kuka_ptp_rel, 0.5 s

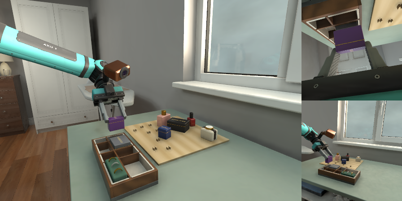R joints -24 8 103 -48 83 113, 701 110 114, 19 -73 -66, 97 24 1, 53. Camera 685 -452 297, 24 94 -23, 97 -26 -3

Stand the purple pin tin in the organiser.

PTP_REL {A1 0.05, A2 -0.02, A3 0.11, A4 0.42, A5 0.01, A6 -0.08}
GRIP(44.9)
